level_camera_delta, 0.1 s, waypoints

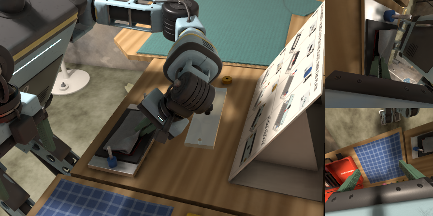R -276 443 448, 0 100 0, 43 0 90, 110. L -106 592 703, -63 71 33, -63 -71 32, 4. Camera 635, -6 60 80, 100 9 0

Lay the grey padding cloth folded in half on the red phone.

R500500500 L500500500500500500514
